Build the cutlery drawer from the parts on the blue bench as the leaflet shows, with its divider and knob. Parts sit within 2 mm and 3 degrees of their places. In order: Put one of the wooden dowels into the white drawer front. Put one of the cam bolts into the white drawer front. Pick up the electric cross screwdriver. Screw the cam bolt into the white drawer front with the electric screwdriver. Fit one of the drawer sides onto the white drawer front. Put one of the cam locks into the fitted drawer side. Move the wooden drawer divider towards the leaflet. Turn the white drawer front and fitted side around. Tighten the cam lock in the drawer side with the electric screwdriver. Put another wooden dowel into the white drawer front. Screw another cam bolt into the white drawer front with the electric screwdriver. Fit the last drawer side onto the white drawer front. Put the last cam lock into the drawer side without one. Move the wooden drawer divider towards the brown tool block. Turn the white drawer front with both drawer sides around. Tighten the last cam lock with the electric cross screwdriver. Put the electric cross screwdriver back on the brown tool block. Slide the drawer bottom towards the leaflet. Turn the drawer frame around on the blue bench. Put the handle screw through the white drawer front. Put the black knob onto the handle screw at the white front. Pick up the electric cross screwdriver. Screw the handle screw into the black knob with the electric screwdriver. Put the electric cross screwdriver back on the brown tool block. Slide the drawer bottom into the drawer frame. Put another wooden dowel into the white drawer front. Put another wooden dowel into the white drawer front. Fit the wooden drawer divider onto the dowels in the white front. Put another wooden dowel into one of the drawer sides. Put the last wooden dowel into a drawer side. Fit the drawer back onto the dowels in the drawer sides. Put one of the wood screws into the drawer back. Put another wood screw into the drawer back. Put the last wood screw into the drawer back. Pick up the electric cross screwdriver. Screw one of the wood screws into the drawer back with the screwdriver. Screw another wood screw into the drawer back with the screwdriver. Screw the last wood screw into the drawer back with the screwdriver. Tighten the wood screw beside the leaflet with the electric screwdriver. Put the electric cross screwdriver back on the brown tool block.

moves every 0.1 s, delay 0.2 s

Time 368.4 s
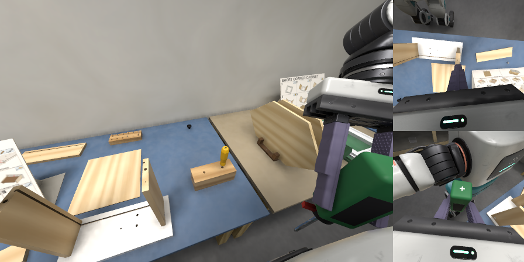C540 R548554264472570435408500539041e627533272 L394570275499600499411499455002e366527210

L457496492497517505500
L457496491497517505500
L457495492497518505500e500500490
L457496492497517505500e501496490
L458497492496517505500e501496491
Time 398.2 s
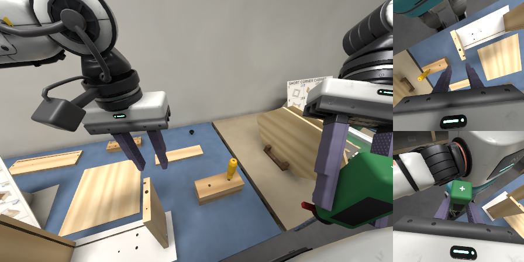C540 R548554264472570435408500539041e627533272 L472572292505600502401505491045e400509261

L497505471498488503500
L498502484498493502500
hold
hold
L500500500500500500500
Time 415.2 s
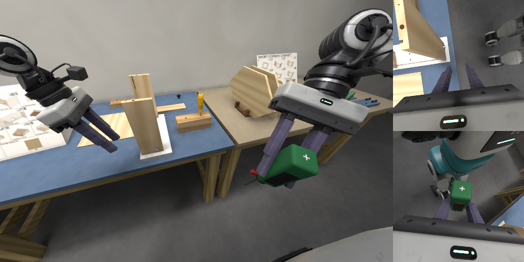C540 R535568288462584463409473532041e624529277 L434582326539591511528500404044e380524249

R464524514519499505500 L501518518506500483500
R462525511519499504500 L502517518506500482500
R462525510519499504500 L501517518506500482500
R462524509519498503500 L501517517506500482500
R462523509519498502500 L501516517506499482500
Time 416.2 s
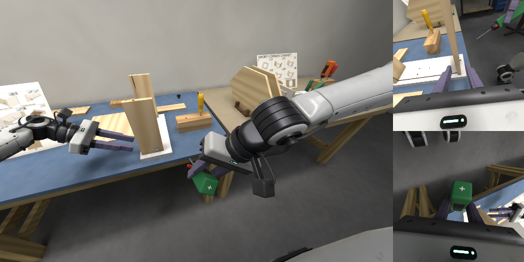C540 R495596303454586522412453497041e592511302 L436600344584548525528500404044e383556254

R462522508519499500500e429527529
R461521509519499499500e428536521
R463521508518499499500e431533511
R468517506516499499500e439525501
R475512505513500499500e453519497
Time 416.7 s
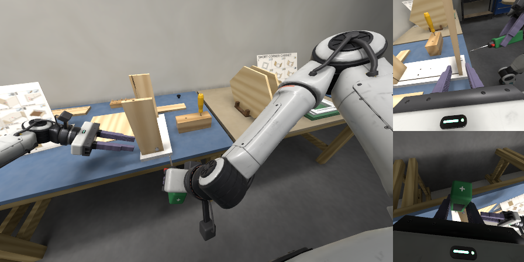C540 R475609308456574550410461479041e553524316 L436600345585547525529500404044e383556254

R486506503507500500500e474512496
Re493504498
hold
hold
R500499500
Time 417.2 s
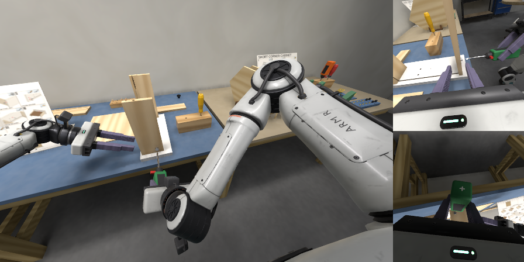C540 R466614310456567560410466473041e540529315 L436600345585547525529500404044e383556254

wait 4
R500500501
hold
hold
hold
L509505502
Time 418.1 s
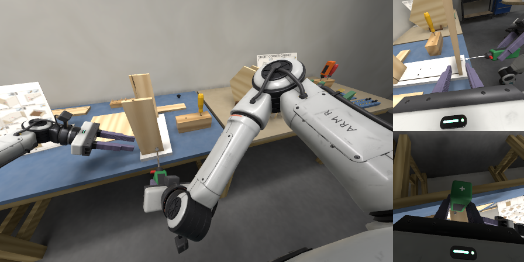C540 R466614310456567560410465473041e541530315 L436600345585547525529500404044e383556254

L518509504
L523512506
L524513507
L525514507
L525514506
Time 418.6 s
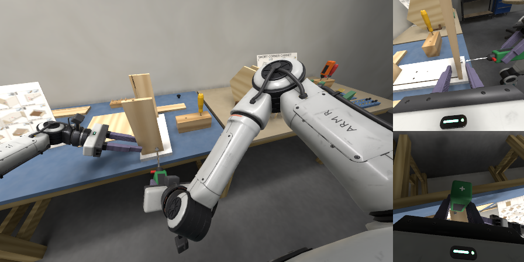C540 R466614310456567560410465473041e541530315 L445605347585547525528500404044e386558257

L522513506
L519510505
L514507504
L509505502
L505503501
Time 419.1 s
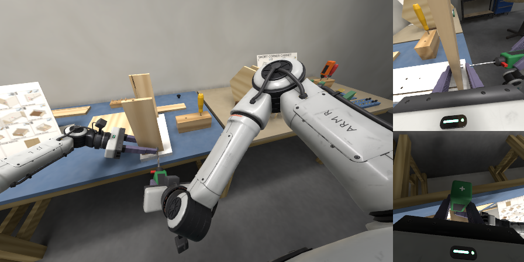C540 R466614311457567561410466474041e541530315 L456611350585547525528500404044e391562260

hold
hold
L502501500500500500460
L502501500500500500460
L502501500500499500460
L501501501500499500469
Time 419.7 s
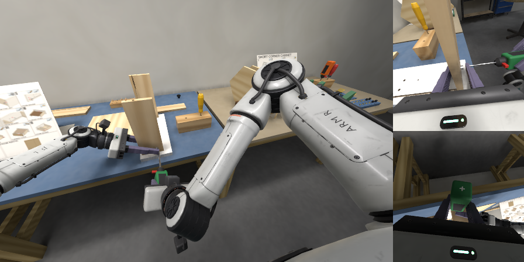C540 R467615311458568561409466476041e540530315 L457611350585547525528500404042e391562261

hold
hold
hold
hold
hold
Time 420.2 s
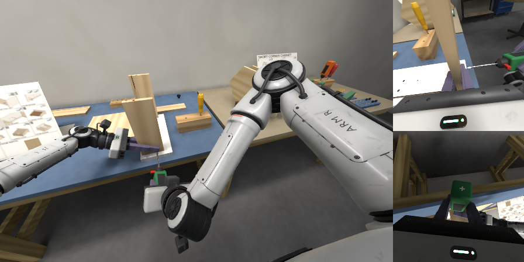C540 R466614310456567560410465473041e541530315 L457611350585547525529500404015e391562261

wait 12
L499501500500500500510
L499501500500500500509
hold
hold
hold
hold
L499498500
L495496499
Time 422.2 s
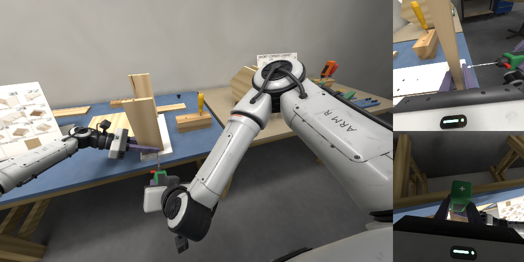C540 R466614310456567560410465473041e541530315 L457612350585547525529500404024e391562261

L492495498
L491496497
L494497498
L497498499
hold
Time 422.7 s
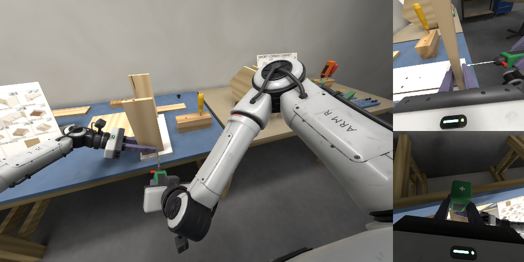C540 R466614310456567560410465473041e541530315 L454610349585547525529500404024e390561259

hold
L500500500500500501476
hold
L500500500500500500500
hold
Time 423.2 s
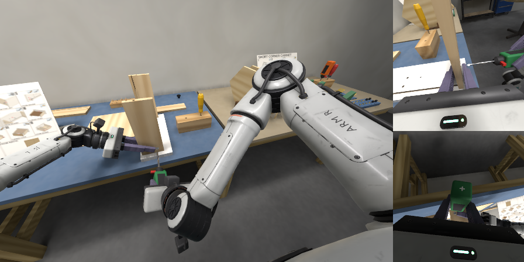C540 R466614310456567560410465473041e541530315 L453610349584547525529500404023e389561259

hold
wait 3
R499499507
R498498514
R498498512
R498499507
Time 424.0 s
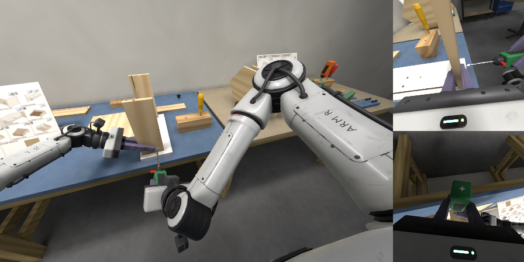C540 R466614313456567560410466473041e543529315 L453610349584547525529500404015e389561259

R499499505e500497499 L500500499
R500499504501500500500 L501500498500501500500
R500499504 L501500497
R499498504 L502501496499502499500
hold
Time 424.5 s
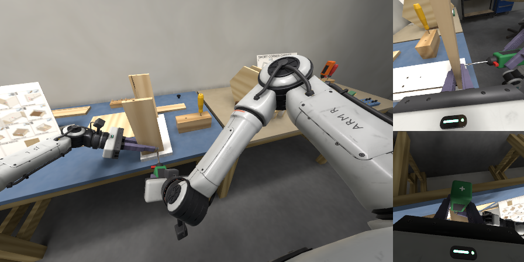C540 R465614316456567560410466472041e544528315 L453610349584547525529500404015e389561259

hold
hold
hold
hold
hold
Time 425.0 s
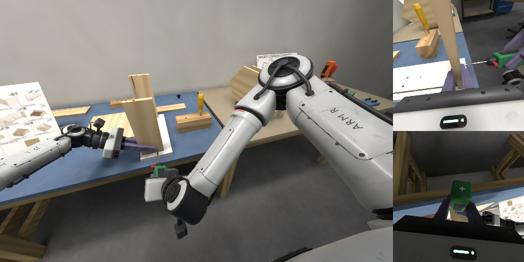C540 R465614316456567560410466472041e544528315 L453610349584547525529500404015e389561259

hold
hold
R499498509502502501500 L505502491498504499500
R498497513503502501500 L506502488498505499500
R498497514 L507502487
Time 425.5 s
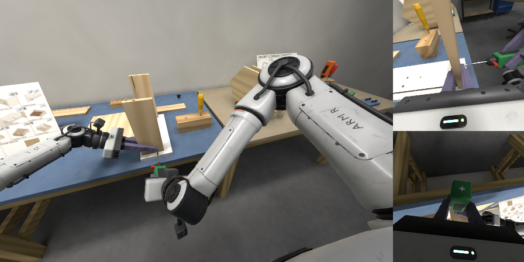C540 R465614316456567560410466472041e543529315 L453610349584547525529500404015e389561259

L507502487497506499500
hold
hold
hold
hold
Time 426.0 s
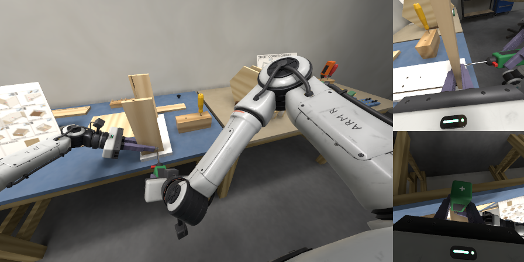C540 R465614316456567560410467471041e543528315 L453610349584548525529500404015e389561259

hold
hold
hold
hold
hold
hold
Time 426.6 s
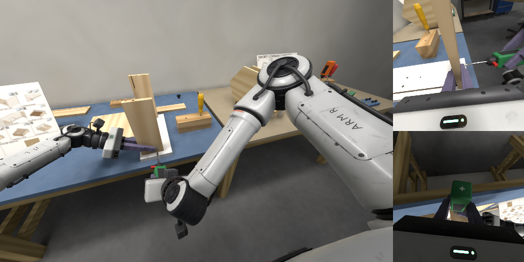C540 R465614316457567560410468471041e543528315 L453610349584547525529500404015e389561259

hold
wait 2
R498496509501503503500 L506501491498504499500
R499497505500502503500 L505501495499502500500
R500498502 L502500498500501500500
R500499499500501501500e499499500 L500500501500500500500
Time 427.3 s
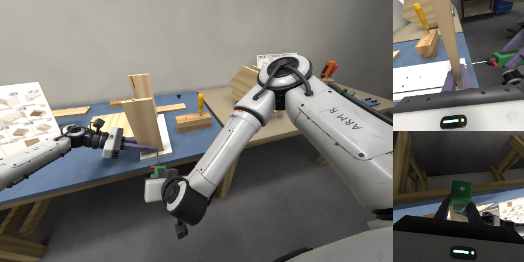C540 R465614316456567560410467472041e544529315 L453610349584547525529500404015e389561259

Re497497499
hold
R501499500
R501499499
L500499500500500500529
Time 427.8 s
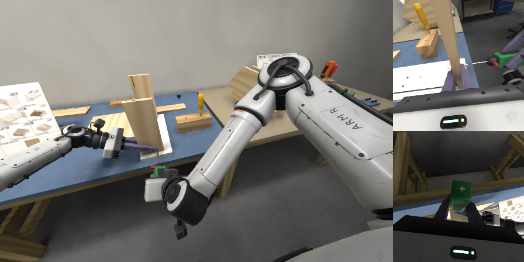C540 R465614316456567560410465473041e543528315 L453610350584547526529500404015e390561259

hold
hold
hold
hold
L500500500
R502499499 L498500499
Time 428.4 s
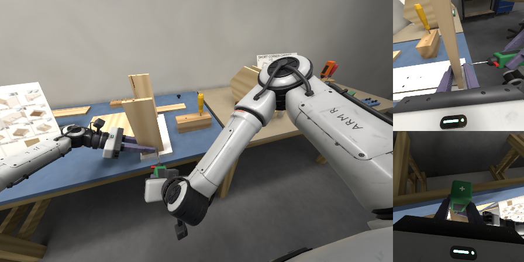C540 R465614316456567560410465472041e543528315 L453610350584547526529500404044e389561259

R507498491500500499500 L489494496
R515496484500500498500 L478487493
R527490491499499495500e518483500 L470482490
R539484506497498491500e539468497 L466481487
R543479517497497490500e553463492 L467480480
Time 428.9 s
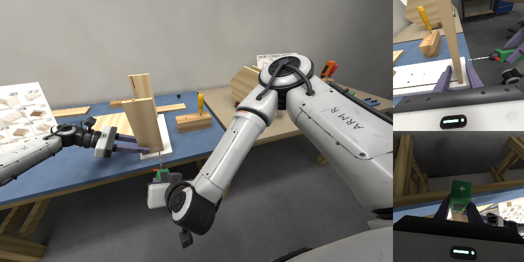C540 R472612312458569559409469472041e546526315 L445605347584547526529500404044e385559256

R541476521498498491500e556465487 L470480473
R536472525499499494500e555469481 L472481465
R532469527500500496500e553474478 L474481459
R527463525500499498500e552478473 L475481457
R521458521501499501500e553491474 L477482459
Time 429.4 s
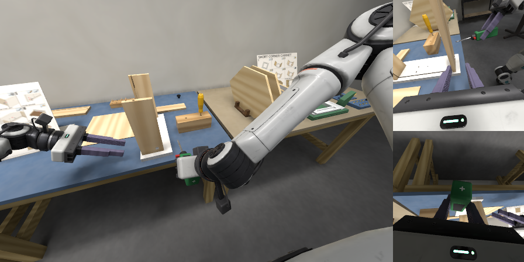C540 R493599323466576555407480470041e576508307 L428594331584547526530500405044e373553239

R514454521501500504500e549502477 L481485466
R509453522502501507500e538503478 L486490475
R503452524503502508500e528500481 L493495487
R501454524503504509500e519500485
R500462520502504508500e512500490 L500500500
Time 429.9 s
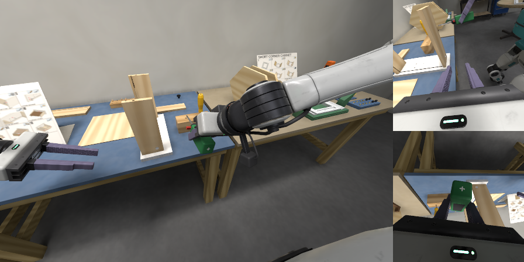C540 R500574335460572557409473470041e600506294 L418587315584547526530500405044e367549223

R501472514502503506500e508500493
R500485507
R500495502
R500499500
hold
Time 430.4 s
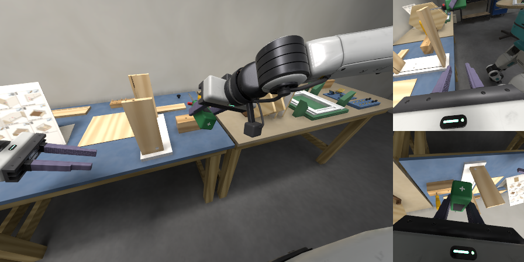C540 R500562342456567560410466473041e604506291 L418587315584547526529500404044e367549223

hold
B506500500
B516500500
B528500500
B539500500
B549500499
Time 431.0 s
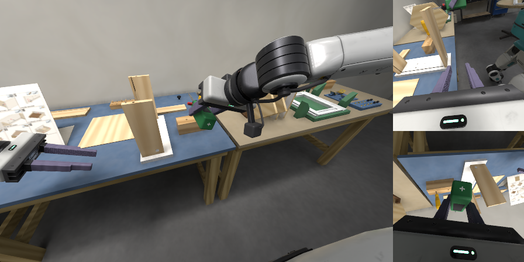C540 R500562342456567560410466473041e603506291 L418587315584547526529500404044e367549223

B556500499
B560500500
B563500500
B564500500
B563500499
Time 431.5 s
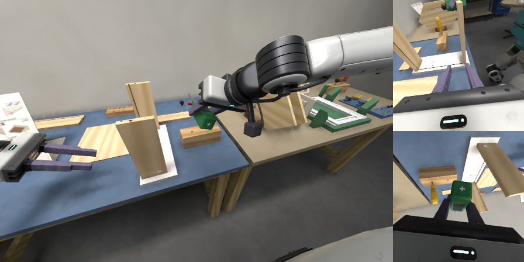C540 R500562342456567560410466473041e604506291 L418587315584547526529500404044e367549223

R500499500 B559500499
B554500500
B547500500
B538500500
B527500500
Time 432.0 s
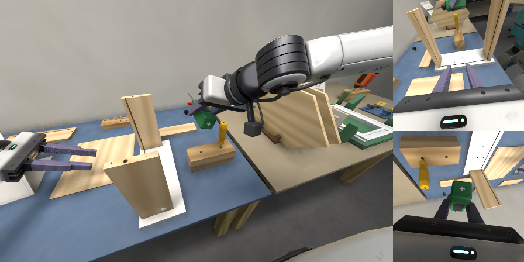C540 R500562342456567560410466473041e604506290 L418588315584547526529500404044e367549223

B516500500
hold
hold
hold
hold
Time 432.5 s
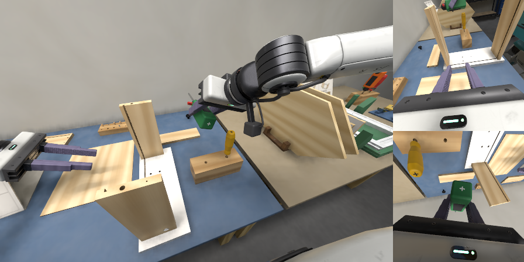C540 R500562342456567560410466473041e604506291 L418587315584547526529500404044e367549223

hold
R502500498500499493500
R503501495500499486500
R503501494500498483500
R504502495500498481500
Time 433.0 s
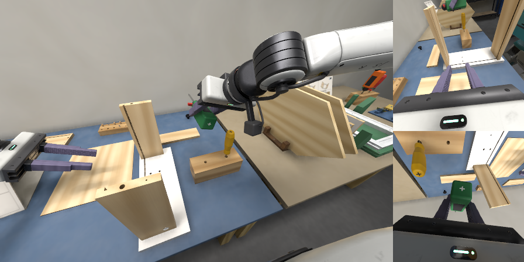C540 R501562341463571560407475472041e600502291 L418587315584547526529500404044e367549223

R505501495500498481500
R504500494500497481500e471479499
R504501494499497482500e471481498
R505501494498498482500
R505500494497497482500
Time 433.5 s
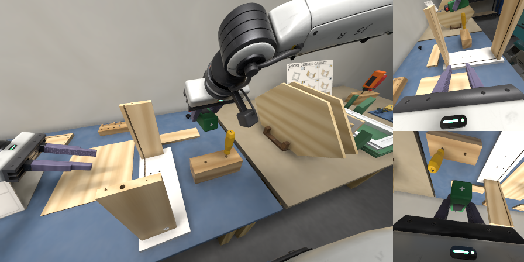C540 R503564338488581557406509467041e584492292 L418588315584547526529500404044e367549223

R504500494497497482500
R504500494497497483500
R503500495497495484500
R502500497497483482500
R501500499496469479500
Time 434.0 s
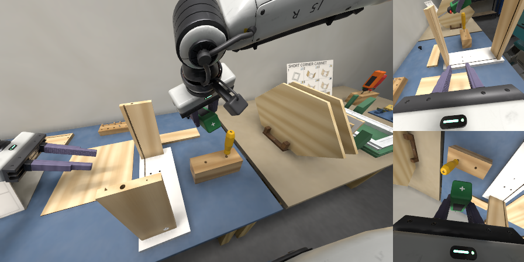C540 R506564335512585552416537460041e570487293 L418588315584547526529500404044e367549223

R501499500495463477500
R500499500494462477500e501502502
R500499500494462476500
R500499499494465477500
R501499497493477481500
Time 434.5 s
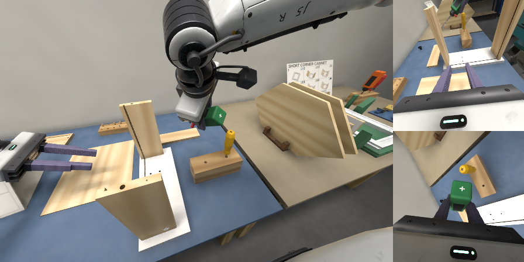C540 R506564334514584552480554418041e569489295 L418588315584547526529500404044e367549223

R503499495493490484500
R504500494493496484500
R504500493493497483500
R504499493493497483500
R504499493493497483500
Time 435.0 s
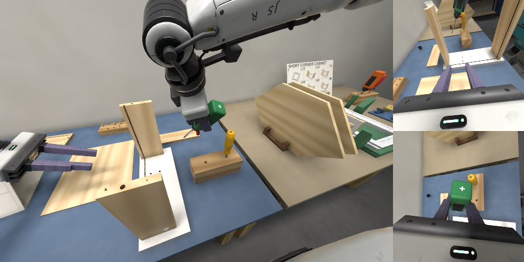C540 R508564332530584544516541410041e560489296 L418588315584547526529500404044e367549223

R504499493492498483500
R504499493490498484500
R504499493490497484500e474503498
R504498493490497485500e472498491
R504498493491498486500e475500492
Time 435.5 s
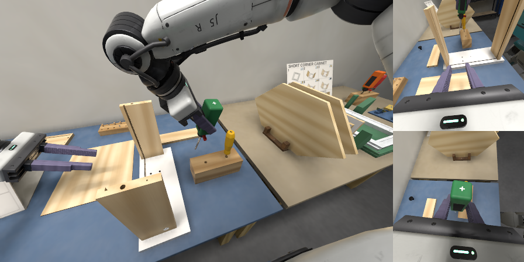C540 R510564328554578532531517406041e545491297 L418588315584547526529500404044e367549223

R503498494492498488500e479502494
R502499497496498493500e487501496
R500498499499499498500
hold
R500499500
